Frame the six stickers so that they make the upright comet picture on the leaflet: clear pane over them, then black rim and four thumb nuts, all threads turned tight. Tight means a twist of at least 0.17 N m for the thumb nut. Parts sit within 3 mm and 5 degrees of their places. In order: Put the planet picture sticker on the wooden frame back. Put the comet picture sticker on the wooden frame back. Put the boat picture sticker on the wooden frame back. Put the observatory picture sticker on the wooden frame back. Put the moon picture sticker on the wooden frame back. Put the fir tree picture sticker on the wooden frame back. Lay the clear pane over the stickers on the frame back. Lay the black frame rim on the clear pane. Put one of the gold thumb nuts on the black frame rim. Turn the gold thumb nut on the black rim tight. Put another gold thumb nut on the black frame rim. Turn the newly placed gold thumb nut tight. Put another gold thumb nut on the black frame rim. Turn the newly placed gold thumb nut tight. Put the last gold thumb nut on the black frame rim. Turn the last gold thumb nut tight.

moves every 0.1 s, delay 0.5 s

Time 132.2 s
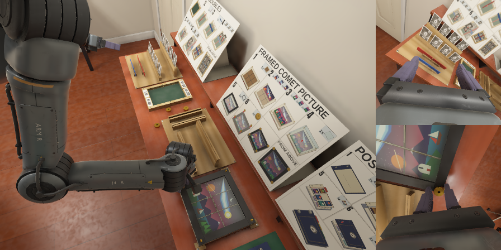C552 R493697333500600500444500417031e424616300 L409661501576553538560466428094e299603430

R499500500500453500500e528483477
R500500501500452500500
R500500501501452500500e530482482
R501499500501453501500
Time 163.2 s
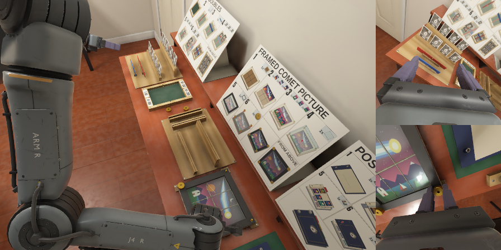C552 R510697287500600501496501400024e439606280 L409662501576553538560466428094e299603430

R500501501500552500500e499516530
R500501501500552500500
R501501501500551500500e503515532
R501501501500551500500
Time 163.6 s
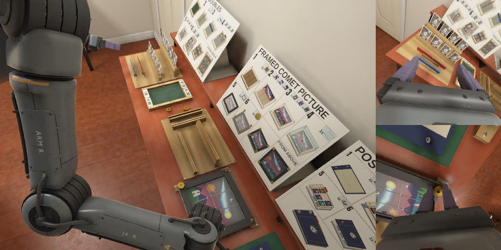C552 R510697287500600500427500432024e436614291 L409661501576553538560466428094e299603430

R501501501500552500500
R501501501500552500500e505511537
R501501501500551500500
R500501501500551500500
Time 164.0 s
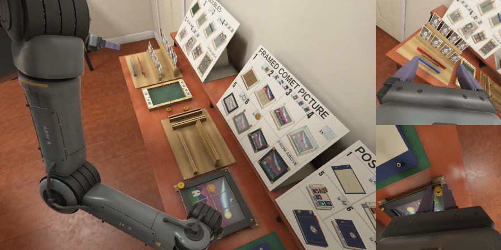C552 R510697287500600500400500504024e436621304 L409661501576553538560466428094e299603430

R500501501500552499500
R500501501500552499500
R500501501500551500500
R500501501501552500500
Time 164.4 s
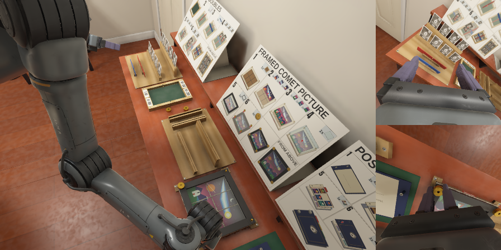C552 R510697287500600500425500567024e438625316 L409661501576553538560466428094e299603430

R500501501501552500500
R500501501500551500500
R500501501500551500500
R500501501500552500500
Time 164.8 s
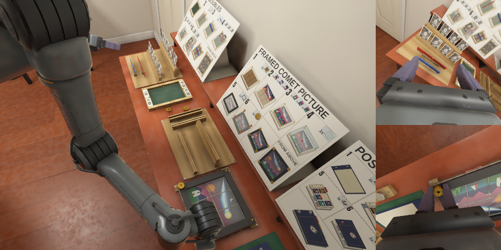C552 R510697287500600499504501600024e439627331 L409661501576553538560466428094e299603430

R500501501500548500510
R500501501500531500507
R500501501500512499500
hold
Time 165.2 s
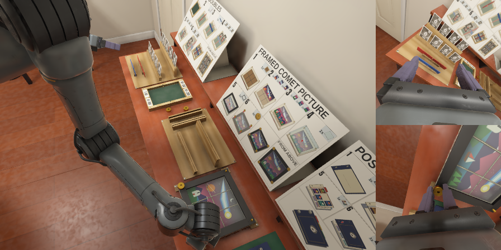C552 R510697287499600500573501568024e438627337 L409661501576553538560466428094e299603430

hold
hold
hold
hold
